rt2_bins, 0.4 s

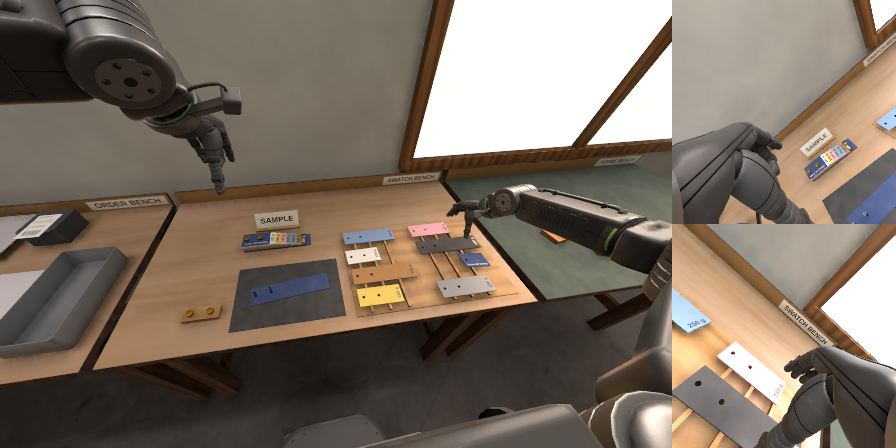R 568 -491 115, 0 4 -100, 100 -3 0, 81, tips 13 -10 103, 18 89 104, 3 90 105, -11 90 102, -24 88 86. L 491 110 422, 0 0 -100, -100 0 0, 68, tips 13 10 103, 14 -89 104, 4 -52 92, -10 -54 97, -22 -67 92. Base. Camera 134 -16 625, 70 -12 -71, -17 -98 0

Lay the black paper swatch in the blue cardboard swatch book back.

0 128 128 128 128 128 128 0 128 128 128 128 128 128 128 128 128 128 128 128 128 128 128 128 128 128 128 128 128 63 128 128 128 128 128 128 129 128 121 129 129 112 128 134 104 128 128 128
